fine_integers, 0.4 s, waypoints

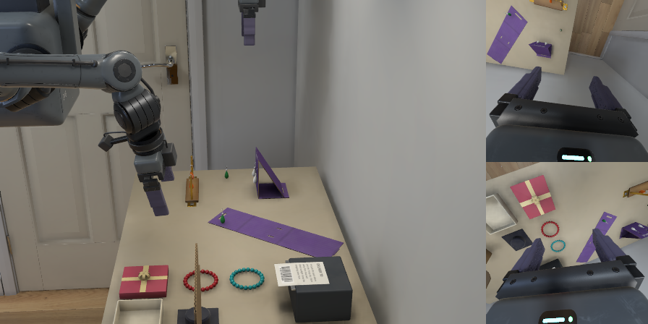R 352 -433 205, 17 24 -96, 8 96 26, 94. L 561 83 404, 0 0 -100, 0 100 0, 94. Base. Camera 453 -1582 798, 5 91 -42, 100 -6 -1
35167,-43288,20481,1472,29571,3826,9400,56131,8305,40405,3,31415,-11,9400,0,0,0

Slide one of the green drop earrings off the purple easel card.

35088,-32402,15747,-4256,28166,7382,9400,56145,8313,40392,4,31418,-1,9400,2,1,0
